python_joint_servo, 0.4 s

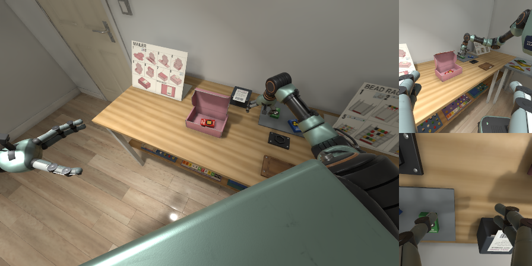R joints 10 52 92 42 -89 -51, 503 -542 102, 22 -17 -96, 61 79 0, 99, tips 0 -59 146, 12 58 146, -12 58 147. L joints 7 57 108 133 -77 21, 434 218 325, 3 -98 -21, -100 -4 1, 126, tips 0 84 140, 12 -83 141, -12 -83 141. Torso joints 721. Base. Head -22 55. Camera 120 -27 671, 53 -21 -82, -37 -93 0
right.servo_j([0.182, 0.905, 1.611, 0.737, -1.554, -0.896])
right.gripper.move(0.099)
right.move_thumb(0.000, -0.059, 0.146)
right.move_index(0.012, 0.058, 0.146)
right.move_middle(-0.012, 0.058, 0.147)
left.servo_j([0.121, 0.991, 1.890, 2.324, -1.340, 0.360])
left.gripper.move(0.126)
left.move_thumb(0.000, 0.084, 0.140)
left.move_index(0.012, -0.083, 0.141)
left.move_middle(-0.012, -0.083, 0.141)
torso.move(0.721)
base.move(0.000, 0.000, 0.000)
head.move(-0.383, 0.959)

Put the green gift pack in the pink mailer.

right.servo_j([0.399, 0.923, 1.140, 0.722, -1.443, -1.150])
right.gripper.move(0.100)
right.move_index(0.012, 0.057, 0.146)
left.move_index(0.012, -0.083, 0.142)
left.move_middle(-0.012, -0.084, 0.141)
head.move(-0.381, 0.960)
